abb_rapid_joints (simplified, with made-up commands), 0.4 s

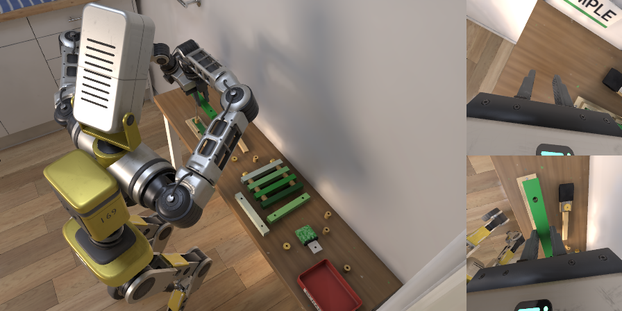R joints 111 -7 -97 72 -77 89 4, 437 102 183, 17 -6 -98, 95 -28 18, 22. L joints 112 59 -122 100 82 -56 -137, 534 316 82, 43 -1 -90, -2 -100 0, 34. Torso joints 334. Base. Camera -201 -595 973, 50 43 -76, 67 -74 2
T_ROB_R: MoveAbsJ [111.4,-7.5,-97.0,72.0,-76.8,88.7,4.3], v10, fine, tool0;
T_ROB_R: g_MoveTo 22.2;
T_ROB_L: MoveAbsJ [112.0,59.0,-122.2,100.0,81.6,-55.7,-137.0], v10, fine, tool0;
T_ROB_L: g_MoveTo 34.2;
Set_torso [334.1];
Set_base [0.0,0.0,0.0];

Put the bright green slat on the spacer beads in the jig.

T_ROB_R: MoveAbsJ [107.5,-7.4,-100.1,74.4,-79.8,84.6,6.4], v150, fine, tool0;
T_ROB_R: g_MoveTo 0.0;
Set_base [-0.1,0.0,0.0];
